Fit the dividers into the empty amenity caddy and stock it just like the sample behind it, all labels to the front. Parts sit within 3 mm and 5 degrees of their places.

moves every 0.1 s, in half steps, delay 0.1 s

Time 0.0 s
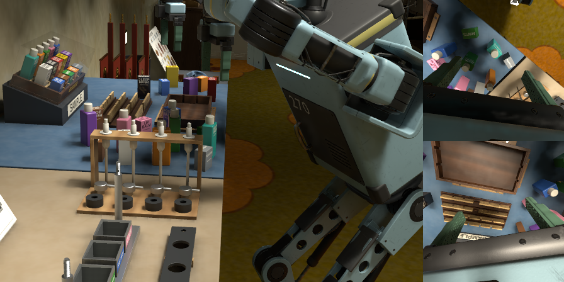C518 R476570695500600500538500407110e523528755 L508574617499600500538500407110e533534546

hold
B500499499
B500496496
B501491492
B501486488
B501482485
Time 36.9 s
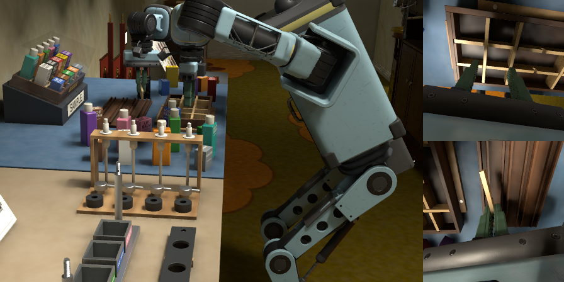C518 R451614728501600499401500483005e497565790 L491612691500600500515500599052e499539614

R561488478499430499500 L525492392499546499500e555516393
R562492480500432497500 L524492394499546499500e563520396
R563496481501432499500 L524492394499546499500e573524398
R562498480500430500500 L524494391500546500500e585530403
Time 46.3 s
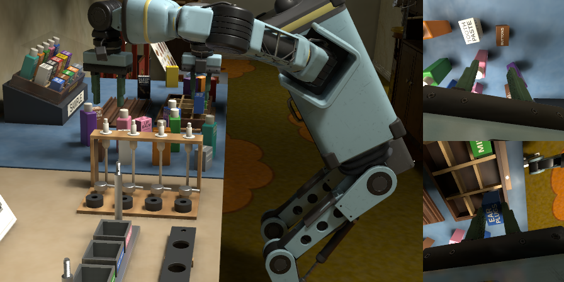C518 R498606681500600501600500494029e495560756 L443595614500600501403500524052e515542587

L473564460500466500500
R499500501500500500500 L483552472499486501500
L491530487499496501500
hold
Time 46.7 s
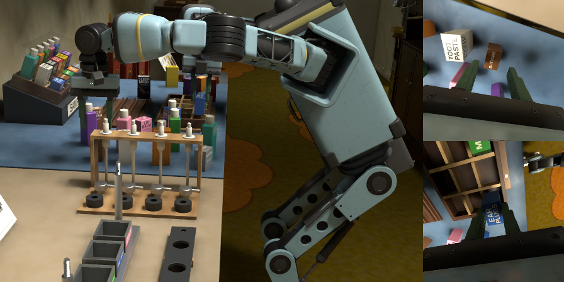C518 R499606680500600499600500495029e495561756 L437608604501600500400501498052e512547588

hold
hold
R501516501496500498500 L503512500
R501530501493500498500 L506526500501502501500
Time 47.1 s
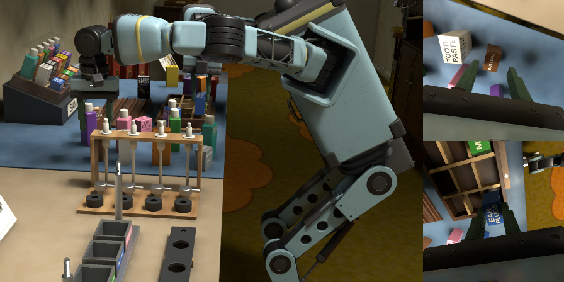C518 R499607680500600499600500495029e495560756 L437609604500600500400500497052e511548588

R501534501493500498500 L506538500
R500532500e498516507 L501540499500502500500
R500528500e500506503 L500534500
R500522500500500500511e500508500 L500524500500500500471
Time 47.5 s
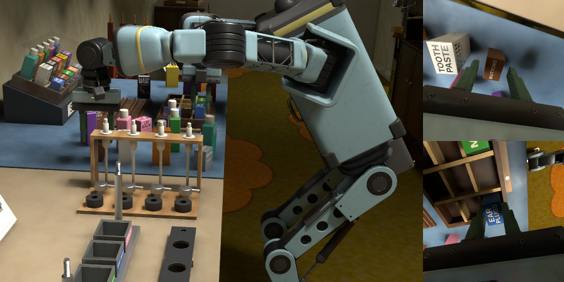C518 R499614680501600496600499495029e494565759 L438617604500600500400500498052e512551586

R500512500 L499512501
L500506500
hold
R500496500 L500496500
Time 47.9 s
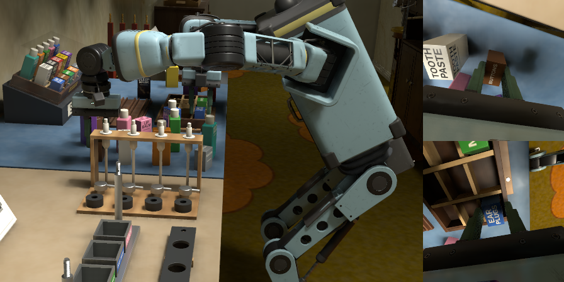C518 R499616680501600496600499495040e494566759 L438620604500600500400500498029e511552586

R500474500 L500478500
R500450506500500500512 L500456500
R501448531500502500500 L500428500
R502460562501504499500 L501408501
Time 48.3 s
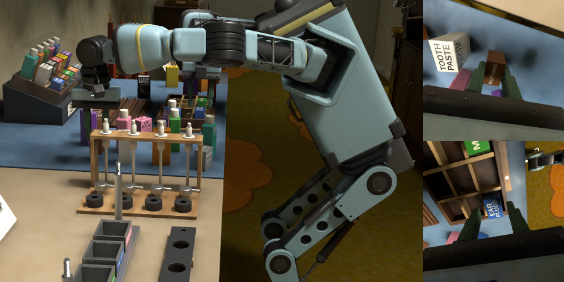C518 R499609681501600496600499494052e494564759 L438613604500600501400500498029e512550586

R502476587501508499500 L500396503e505454514
R501490601501514499500 L502396506499502499500
R501496606501516499500e514496603 L517410522500514500500
R502496605501516499500 L534436545500528500500
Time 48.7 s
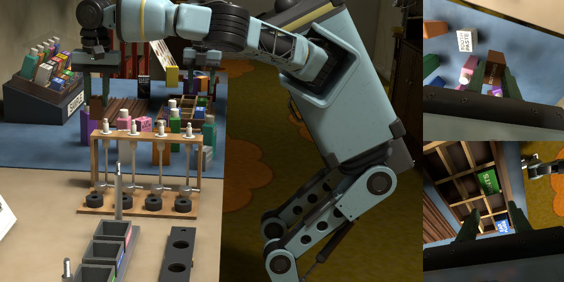C518 R499605698501600496599499488052e494562776 L438593604500600500400500499029e513541589

R504496604501518499500 L545464559499546499500
R502496605501518499500 L548490567499564499500
R502496605503518500500 L547502565500570500500
R502498605503518500500 L546502564501572499500
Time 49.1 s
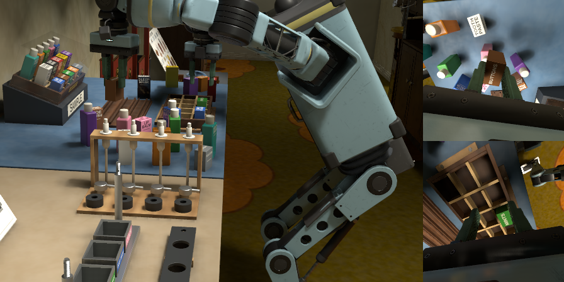C518 R499604725500600497596499473052e500562799 L448584618500600499408500539029e517537587

R501496603501516499500 L546500561501572499500e506494498
R501496603501516499500 L546502561501572499500
R501498603501518499500e573498582 L544502562501572499500
R501498603503518500500 L544502562500572500500
